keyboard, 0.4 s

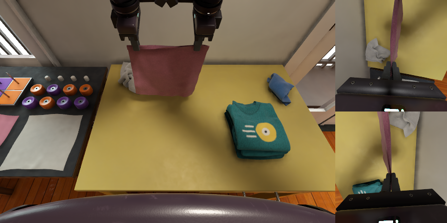R 96 315 468, 0 98 21, 0 -21 98, 3. L -102 315 468, 1 98 20, -1 20 -98, 4. Base. Head 0 56. Camera 1416, 0 83 55, 100 0 0

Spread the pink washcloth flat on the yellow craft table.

R> d1 f1 w1 x3 L> d1 x4
